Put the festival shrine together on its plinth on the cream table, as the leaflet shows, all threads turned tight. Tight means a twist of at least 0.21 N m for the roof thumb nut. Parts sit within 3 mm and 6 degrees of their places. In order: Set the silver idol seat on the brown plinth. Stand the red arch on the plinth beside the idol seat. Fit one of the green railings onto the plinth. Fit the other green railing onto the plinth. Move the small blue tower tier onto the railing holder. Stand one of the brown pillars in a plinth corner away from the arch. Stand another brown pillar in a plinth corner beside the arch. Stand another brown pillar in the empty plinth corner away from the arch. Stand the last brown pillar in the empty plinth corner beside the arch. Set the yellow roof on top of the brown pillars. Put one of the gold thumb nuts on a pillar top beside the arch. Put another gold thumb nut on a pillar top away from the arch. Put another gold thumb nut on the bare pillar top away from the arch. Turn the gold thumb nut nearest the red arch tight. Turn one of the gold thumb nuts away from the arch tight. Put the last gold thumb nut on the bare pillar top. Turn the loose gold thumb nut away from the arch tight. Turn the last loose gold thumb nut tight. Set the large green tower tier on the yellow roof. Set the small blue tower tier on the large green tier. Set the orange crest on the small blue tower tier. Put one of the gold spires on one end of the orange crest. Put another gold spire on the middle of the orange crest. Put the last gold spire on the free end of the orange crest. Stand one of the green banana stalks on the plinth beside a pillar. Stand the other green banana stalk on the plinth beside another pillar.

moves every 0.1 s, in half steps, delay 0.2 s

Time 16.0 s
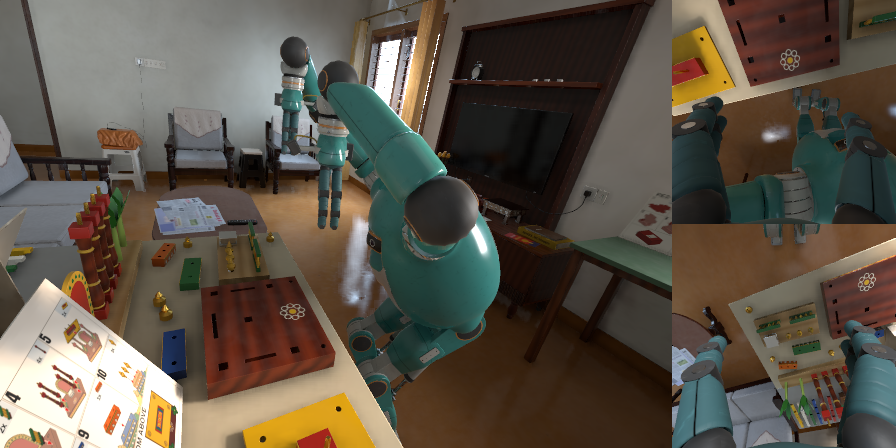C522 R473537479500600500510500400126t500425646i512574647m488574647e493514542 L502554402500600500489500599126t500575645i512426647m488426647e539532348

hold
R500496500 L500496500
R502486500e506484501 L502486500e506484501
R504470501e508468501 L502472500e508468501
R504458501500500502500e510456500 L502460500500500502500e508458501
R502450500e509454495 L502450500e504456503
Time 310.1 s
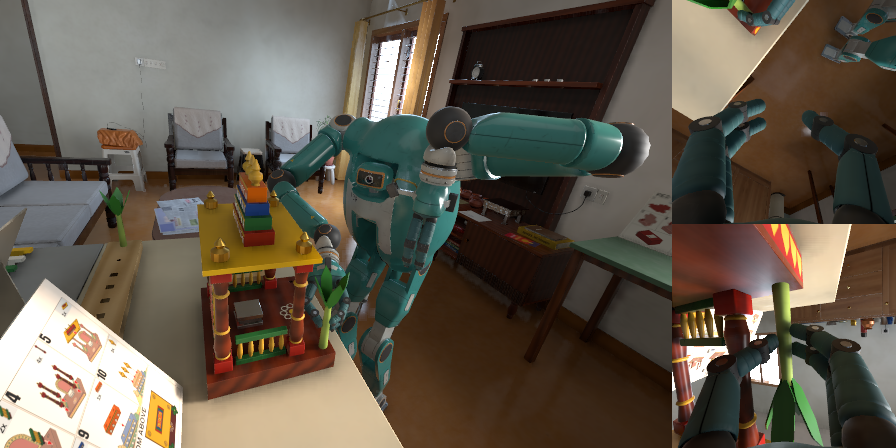C522 R508609381503538408600497502010t500487645i512514647m488513646e467572497 L548566382500600500545500589040t500529645i512472646m488472646e623508386

Rt500505498i500495498m500496498
R500504500t500500501i500499500m500499500
R500502500t500499500i500502500m500502500
R499500504t500498500i500503500m500503500
R498500526t500497499i500504500m500504500
R496498552t500492500i500508500m500508500
R494494576498502500500t500485500i500515500m500515500
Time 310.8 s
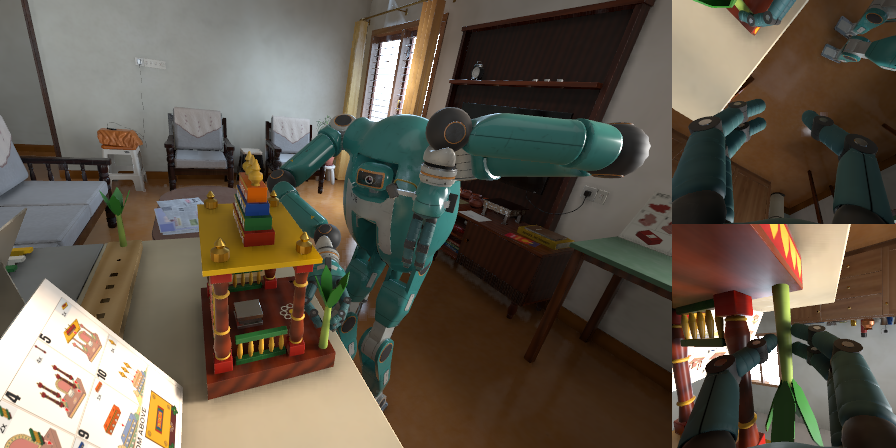C522 R508609383503538408600497502015t500484645i512516647m488516646e466573498 L548566382500600500545500589040t500529645i512472646m488472646e623508386

R491492592498506500500i500513500m500513500
R486494601500510500500t500491500e464518573
R481498604500512500500e469518578
R477502604500514500500e476524583
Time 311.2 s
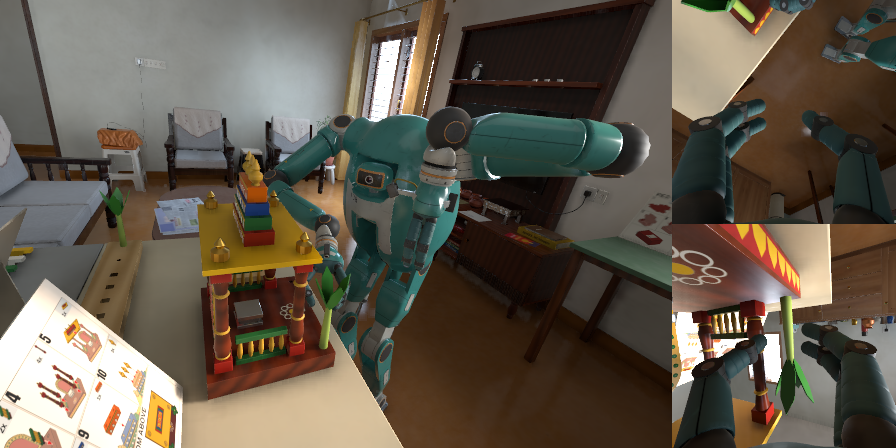C522 R506608402499538408600497498042t500470645i512530647m488529647e458576512 L548566382500600500545500589040t500529645i512472646m488472646e623508386

R475504605500516500500e482524586
R470506607498518500500e487524589
R467506604498520502500
R458506596500522502500
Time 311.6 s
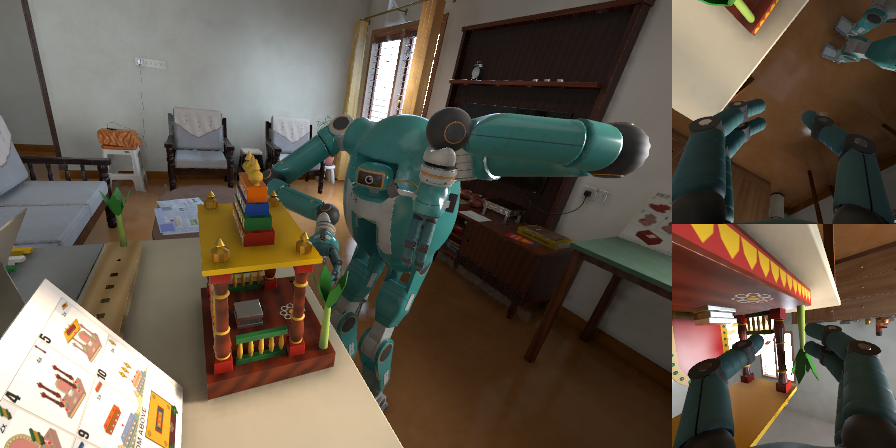C522 R500608425489538408599497487045t500469646i512531647m488531647e453581531 L548566382500600500545500589040t500529645i512472646m488472646e623508386

R446504593500524500500
R434504582500526500500e494496586
R423504573498528502500e494488576
R413504561498530502500e494484564
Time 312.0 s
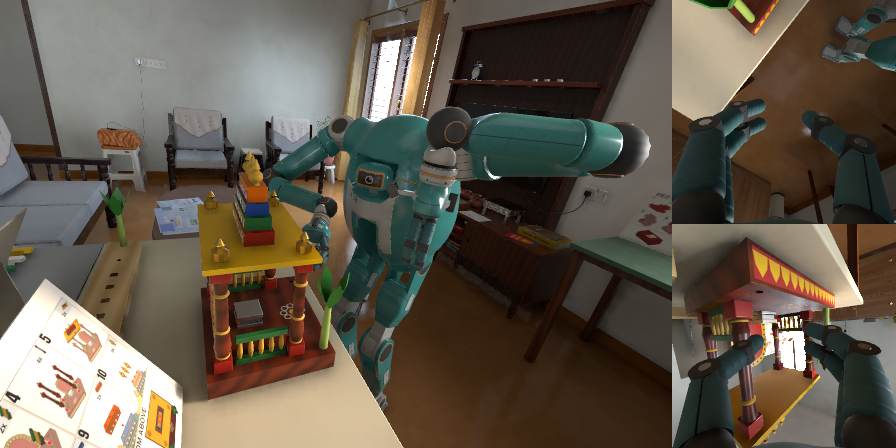C522 R488609445473538411595497470045t500469646i512531647m488531647e452583550 L548566382500600500545500589040t500529645i512472646m488472646e623508386

R409504550500532502500e496484552
R402502541500534502500e496484540
R399500532500534502500e495484528
R396502528500536500500e495486519
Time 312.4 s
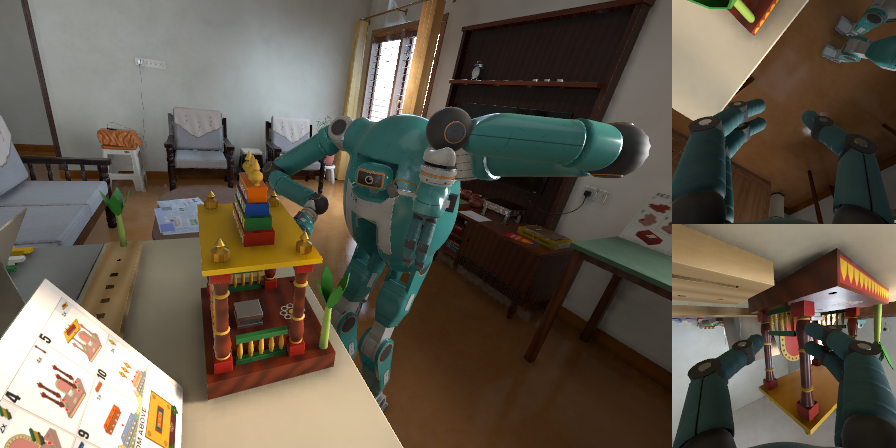C522 R468609456453536420586498449045t500469646i512531647m488531647e450579562 L548566382500600499545500589040t500529645i512472646m488472646e623508386

R395500521500536500500e494488509
R396502519500534502500e493488503
R396500519500534502500
R396498517500532500500
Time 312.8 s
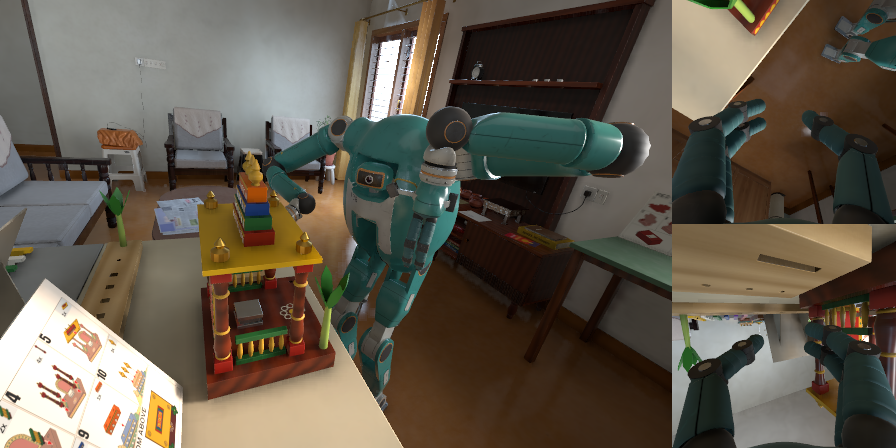C522 R442610463432536436568499426045t500469646i512531647m488531647e449576565 L548566382500600500545500589040t500529645i512472646m488472646e623508386

R394500517502532500500
R394500517502530502500
R396500517500526502500e489484490
R396500517500524500500e487480492
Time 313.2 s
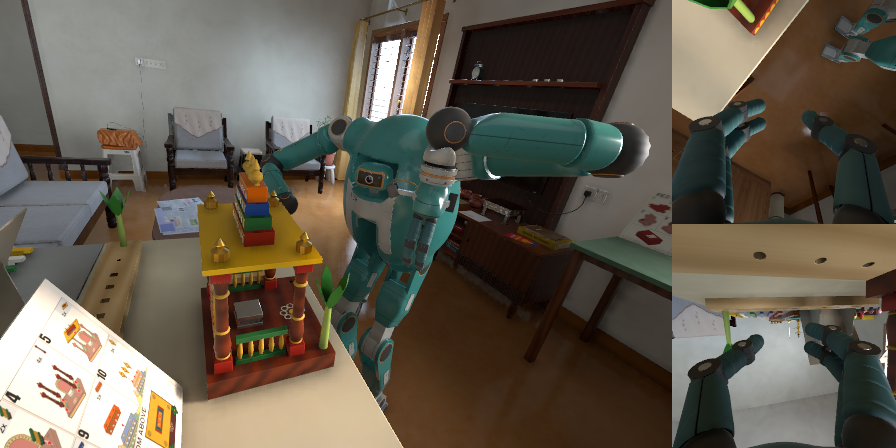C522 R421610466420535452551500414045t500469646i512531647m488531647e447573564 L548566382500600500545500589040t500529645i512472646m488472646e623508386

R394500519500522500500e487482490
R394500519500520500500
R394500519500518500500
R394498517500516500500
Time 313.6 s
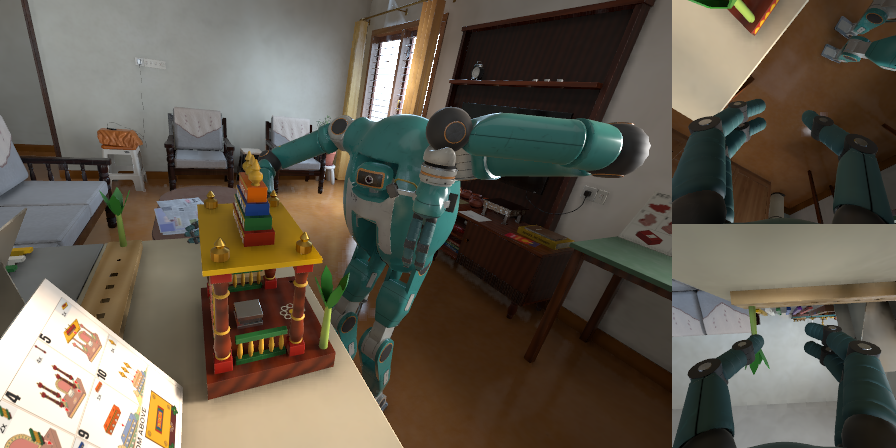C522 R398610471413535466536499407045t500469646i512531647m488531647e445570562 L548566382500600500545500589040t500529645i512472646m488472646e623508386

R394502513502514500500
R398504506502512500500
R403504500500512500500
R424504494
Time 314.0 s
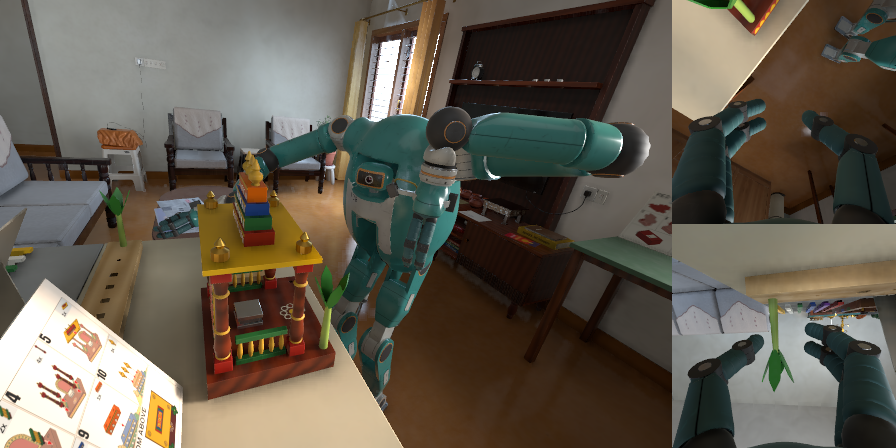C522 R375610474409535476526500403045t500469646i512531647m488531647e443568557 L548566382500600499545500589040t500529645i512472646m488472646e623508386

R453504492500502500500
R477502494
R492502499
R498500498
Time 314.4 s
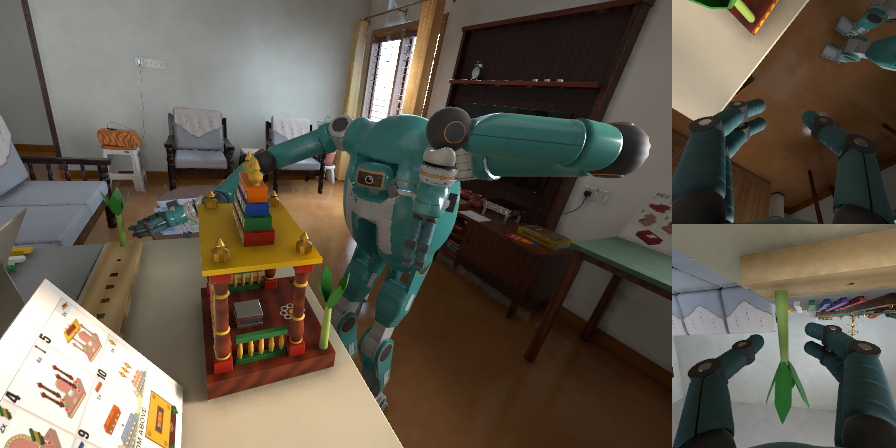C522 R363611473409535479522500403045t500469646i512531647m488531647e442568551 L548566382500600500545500589040t500529645i512472646m488472646e623508386

hold
hold
R500500500
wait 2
R480502497t500505500i500494500m500495500
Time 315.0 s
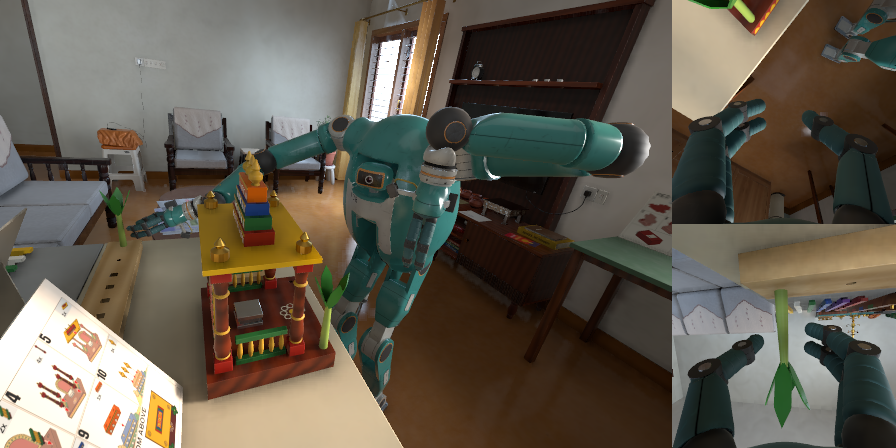C522 R363611472409535479523500403045t500469646i512531647m488531647e442568551 L548566382500600500545500589040t500529645i512472646m488472646e623508386

R461504494e496492473
R455506493t500505500m500495500
R461504492t500505500i500494500m500495500
R479504494t500505500i500494500m500495500
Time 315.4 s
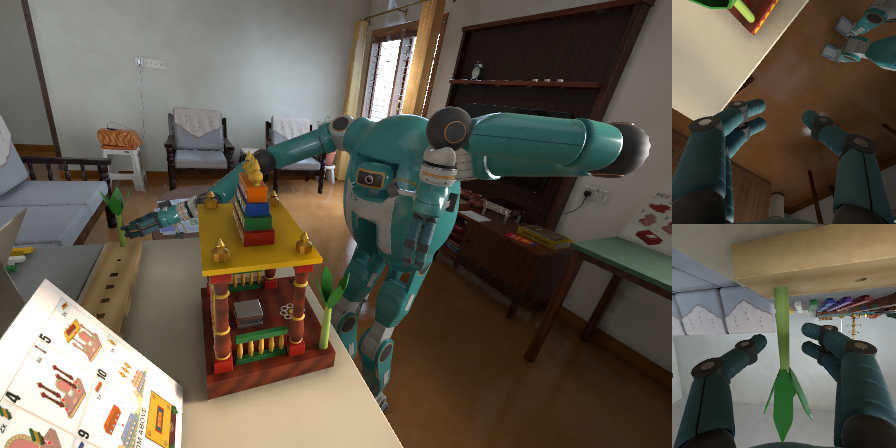C522 R355612471409535479523500403035t500474645i512525647m488526646e442567546 L548566382500600500545500589040t500529645i512472646m488472646e623508386

Rt500505500i500494500m500495500
Rt500505500i500494500m500495500
Rt500505500i500494500m500495500
Rt500505500i500494500m500495500
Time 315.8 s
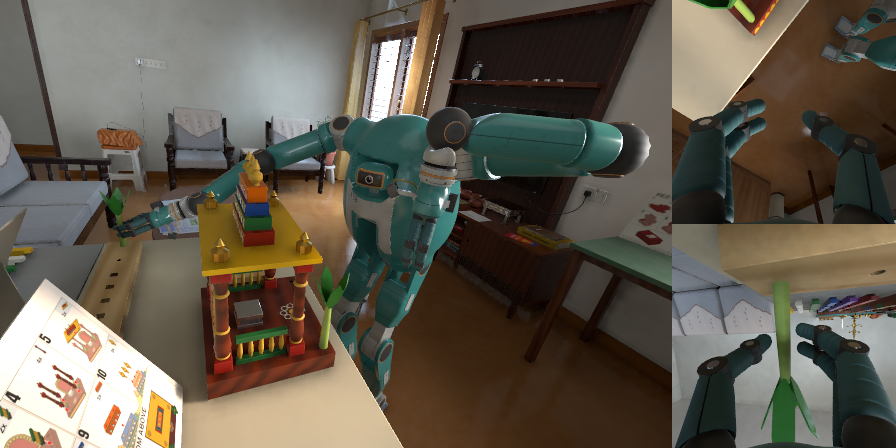C522 R353612471409535479523500403023t500480645i512519647m488520646e442567544 L548566382500600500545500589040t500529645i512472646m488472646e623508386

Rt500505500i500494500m500495500
Rt500505500i500494500m500495500
Rt500505500i500494500m500495500
Rt500499500i500499499m500495500
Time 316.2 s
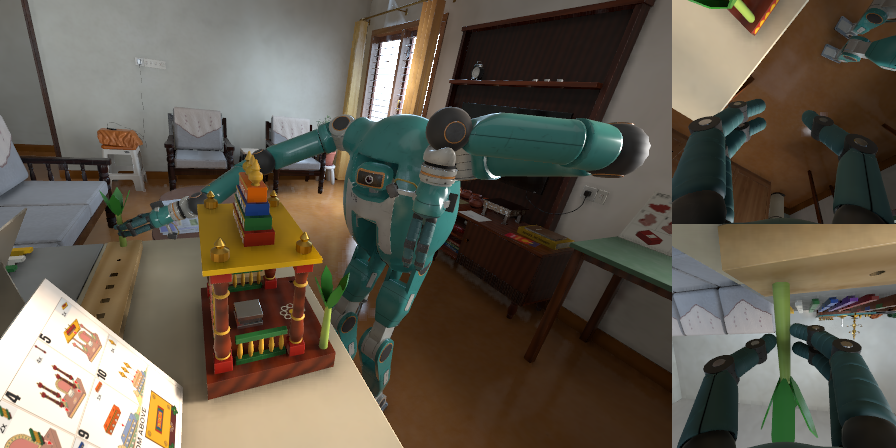C522 R353612471409535479523500403013t500484646i512513648m488515647e442567544 L548566382500600500545500589040t500529645i512472646m488472646e623508386

Rt500499500m500495500
Rt500506498i500494498m500498499
Rt500512496i500491497m500497498
Rt500515494i500489497m500495497
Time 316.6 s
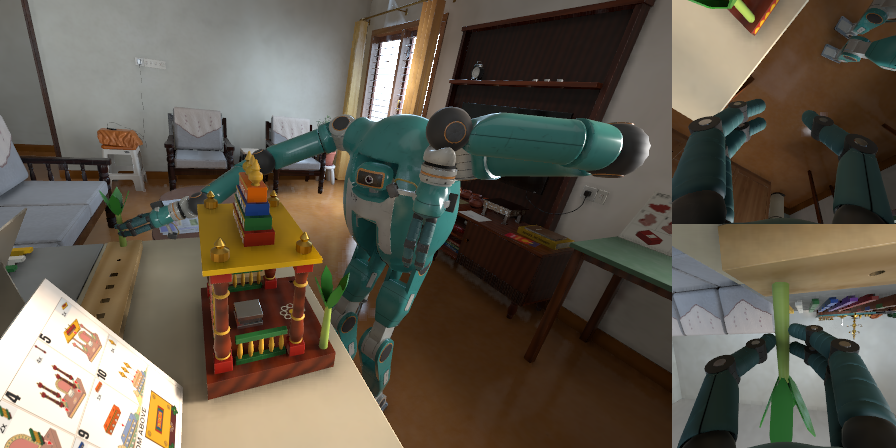C522 R353612471409535479523500403012t500483646i512512647m488512647e442567544 L548566382500600500545500589040t500529645i512472646m488472646e623508386

Rt500513495m500493497
Ri500489496m500492497
Rt500511495
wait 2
R498480500
R502458500
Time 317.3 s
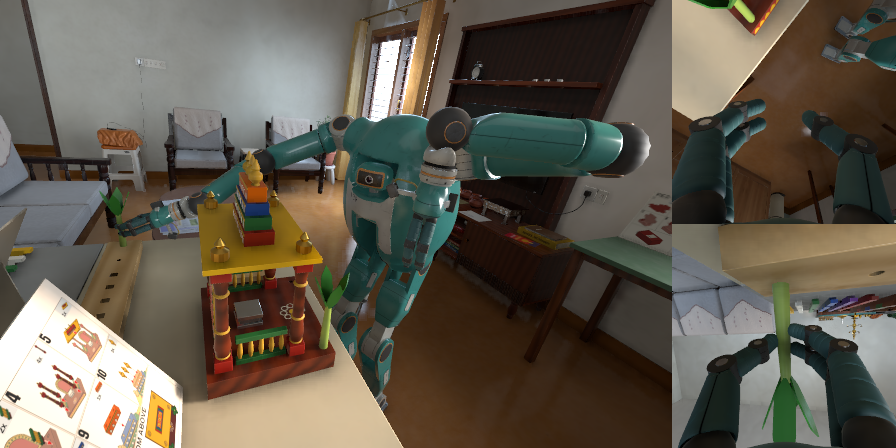C522 R354612471409535479523500403009t500486646i512512647m488513646e442567544 L548566382500600500545500589040t500529645i512472646m488472646e623508386

R516436499500496500500
R537434496500492500500
R566448493500486500500
R593472491500482500500
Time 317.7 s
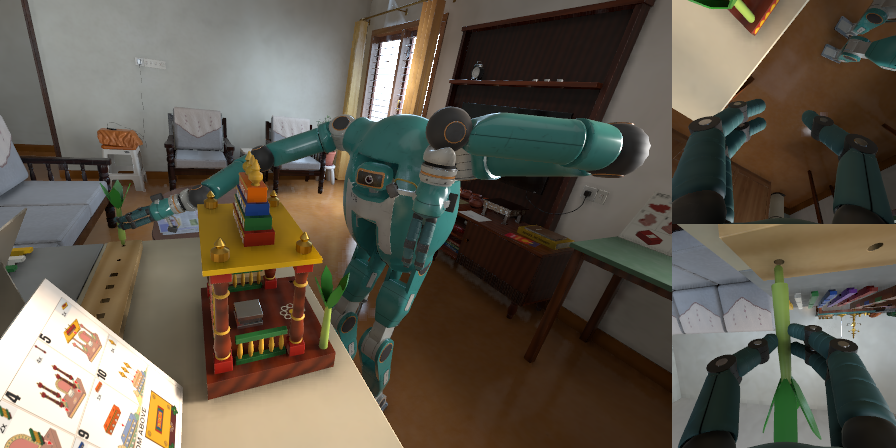C522 R357600470409535476525500403009t500486645i512512647m488513646e440561550 L548566382500600500545500589040t500529645i512472646m488472646e623508386

R605490489500480500500e502490549
R605496489500478502500e503492543
R605500489500476502500
R607504489500472500500
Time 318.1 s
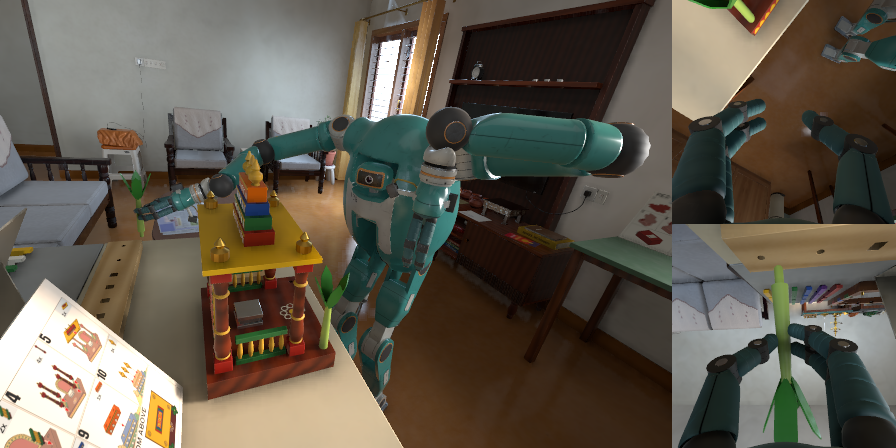C522 R379596468414535463539500408009t500486645i512512647m488513646e440559561 L548566382500600500545500589040t500529645i512472646m488472646e623508386

R607502489500468500500
R605502489500464500500
R607502487500460500500
R605500489500458500500
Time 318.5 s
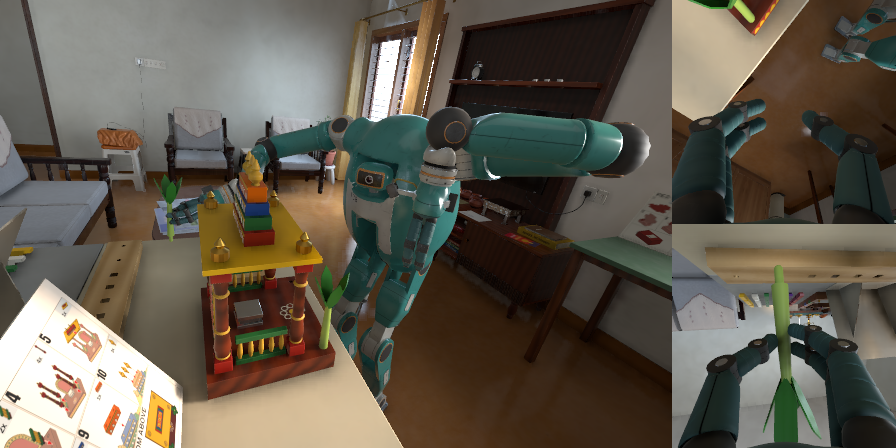C522 R399597465422535447556500417009t500486645i512512647m488513646e442558570 L548566382500600500545500589040t500529645i512472646m488472646e623508386

R605502489500456500500e506482535
R605502489498454500500e505480529
R603502488498454500500
R603502488500454500500
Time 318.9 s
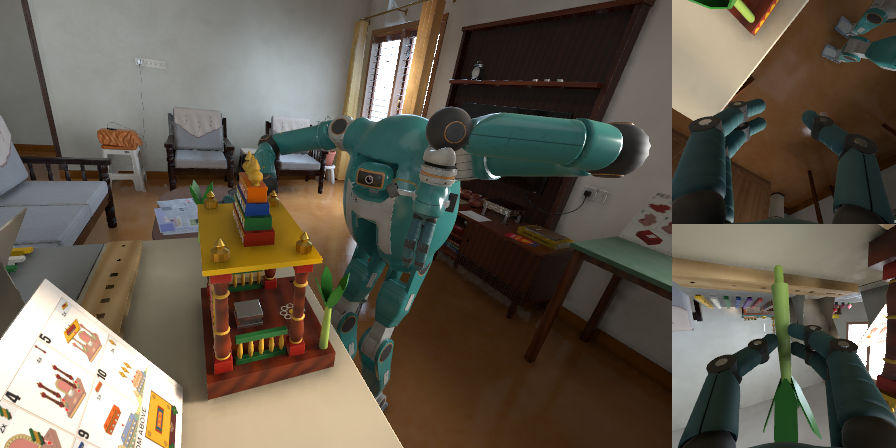C522 R425597462446534423582500442009t500486645i512512647m488513646e443555577 L548566382500600500545500589040t500529645i512472646m488472646e623508386

R603500488500456500500
R603500488500456500500
R604502487500458500500t500511496i500488495
R604500487500460500500
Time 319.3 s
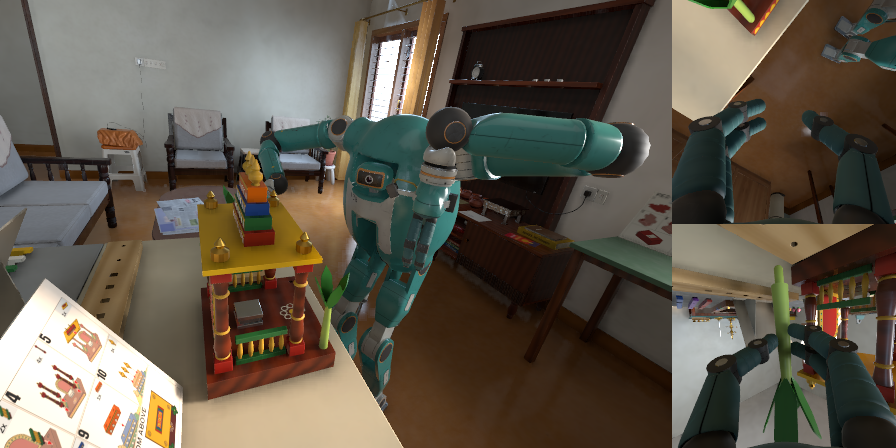C522 R446597460470534411595500468009t500486645i512512647m488513646e444554580 L548566382500600500545500589040t500529645i512472646m488472646e623508386

R604500485500464500500
R604500485500468500500
R604502481500472500500
R603500476500476500500
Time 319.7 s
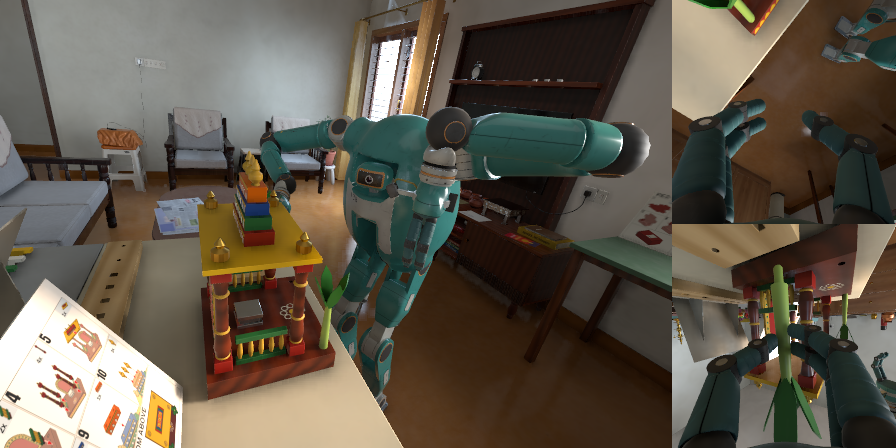C522 R472597456498534406600500498009t500486646i512511647m488513646e443556576 L548566382500600500545500589040t500529645i512472646m488472646e623508386

R597502465500478498500e489526429
R580502454500480498500
R527510444500484500500
R477518444500486500500
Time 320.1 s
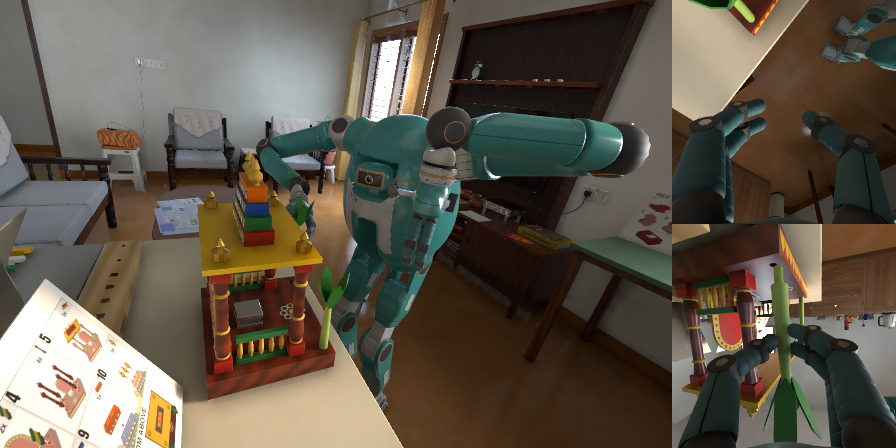C522 R492597449514534407599499514009t500486646i512511647m488513646e441562562 L548566382500600499545500589040t500529645i512472646m488472646e623508386

R458516461
R467510480500496500500
R481506493
hold
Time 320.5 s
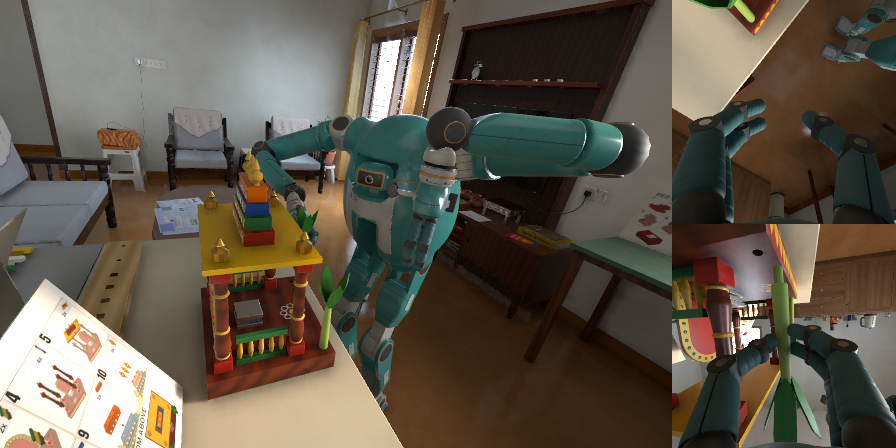C522 R487601440520534408598499521009t500486646i512511647m488513646e440561556 L548566382500600500545500589040t500529645i512472646m488472646e623508386

R496502499
hold
hold
hold
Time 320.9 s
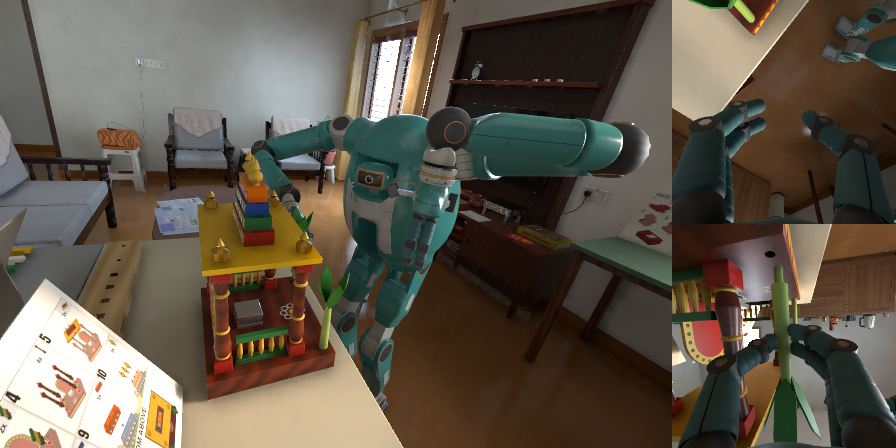C522 R486601440520534408598500521009t500486646i512511647m488513646e440560556 L548566382500600500545500589040t500529645i512472646m488472646e623508386

hold
R492502497504504499500
R487506494507506495500
R488510496
R498512500
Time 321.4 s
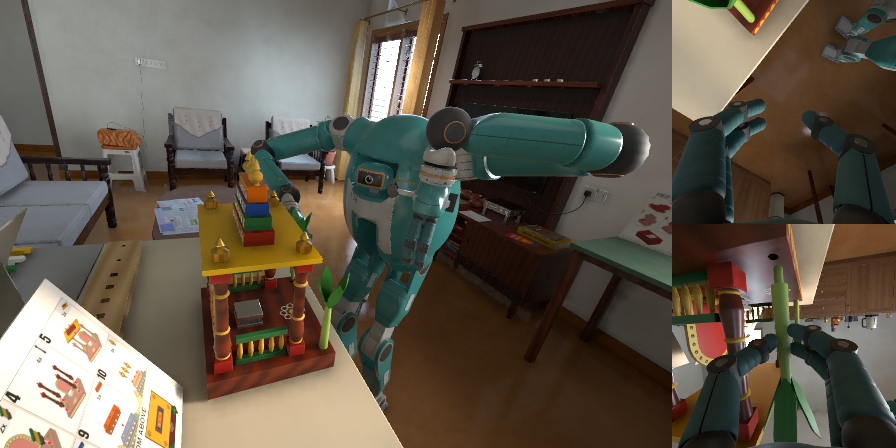C522 R484602439518536409598497519009t500486646i512511647m488513646e439559555 L548566382500600500545500589040t500529645i512472646m488472646e623508386

R502512500
R500512500
R498516500
R498520500
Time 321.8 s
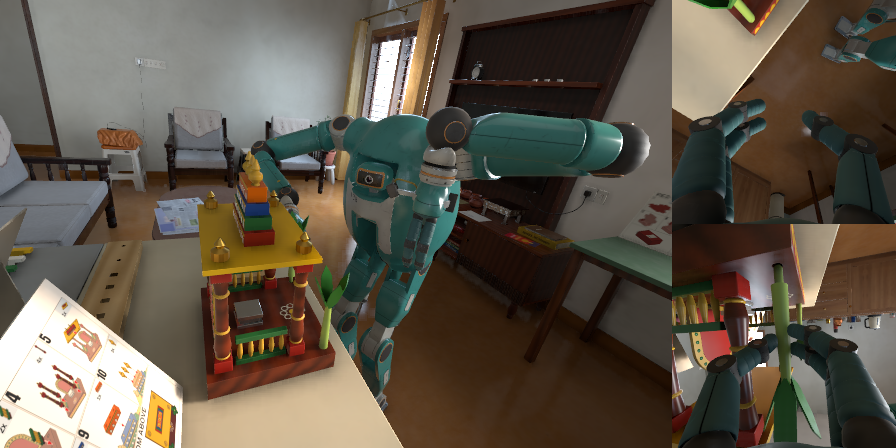C522 R484605439519536409598497519009t500486646i512511647m488513646e440561556 L548566382500600500545500589040t500529645i512472646m488472646e623508386

R500522500
R502520500
R500512500
R500506500
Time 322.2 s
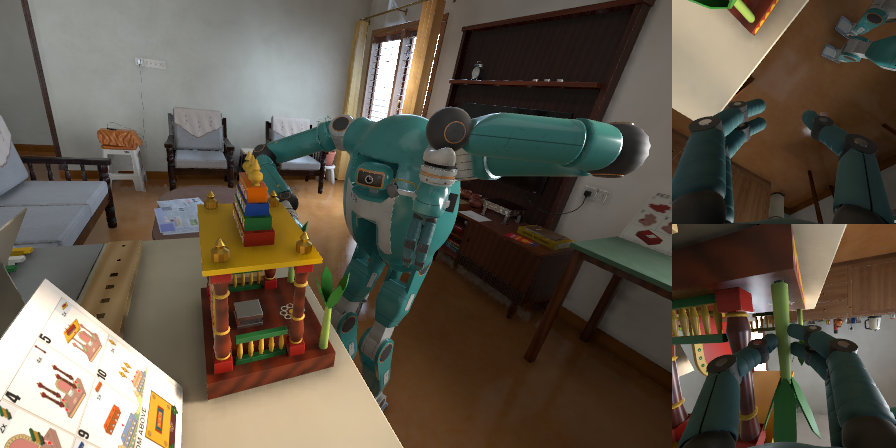C522 R484609439519536409598497519009t500485646i512511647m488513646e442565556 L548566382500600500545500589040t500529645i512472646m488472646e623508386

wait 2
R500504502t500508497i500491496m500495498
Rt500503499i500497499m500498499
R500502500t500499500i500501500m500501500
R499500504t500498500i500502500m500502500
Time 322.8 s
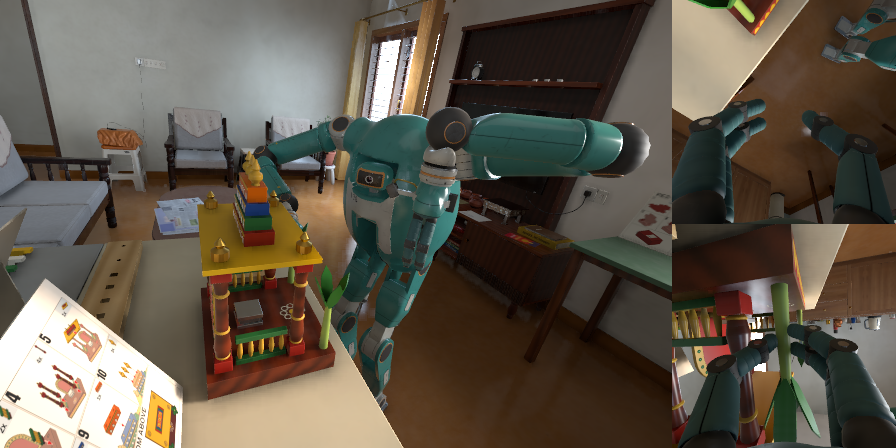C522 R484609439519536409598497519011t500485646i512512647m488513646e442565556 L548566382500600500545500589040t500529645i512472646m488472646e623508386

R494500521t500497500i500503500m500503500
R491500543t500496500i500504500m500504500
R488496561t500494500i500509500m500507500
R490492573i500507500
R501494583
